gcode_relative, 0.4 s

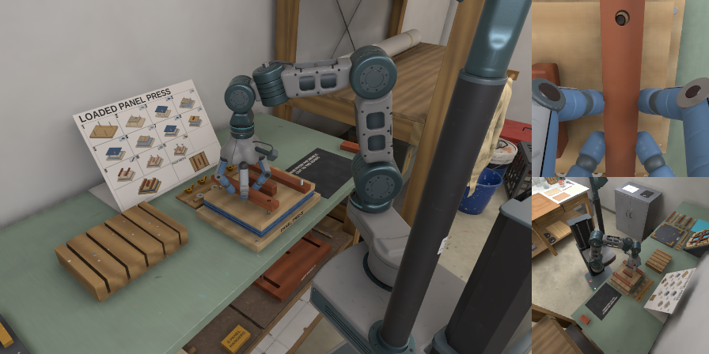R 426 205 112, 0 -1 -100, 48 88 -1, 40, tips 0 -29 156, 31 0 156, 0 30 157, -30 0 157. Base. Camera -270 623 666, 69 -49 -54, -56 -82 2

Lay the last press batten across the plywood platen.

G91 G1 X0.1 Y0.0 Z-9.8 A0.0 B0.0 C0.0 S25.7
